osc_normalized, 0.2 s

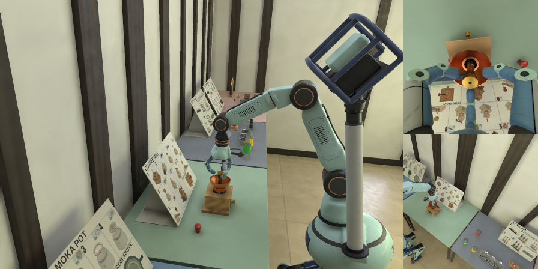R 449 32 167, -1 0 -100, 42 91 0, 46, tips 0 -31 133, 27 15 133, -27 15 133. Base. Camera 74 1262 855, 33 -87 -36, -93 -37 3

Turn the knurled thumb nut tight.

[-0.002, 0.002, -0.005, -0.003, -0.004, -0.537, 0.36, 0.000, 0.000, 0.000, 0.000, 0.000, 0.000, 0.000, 0.000, 0.000, 0.000, 0.000, 0.000]
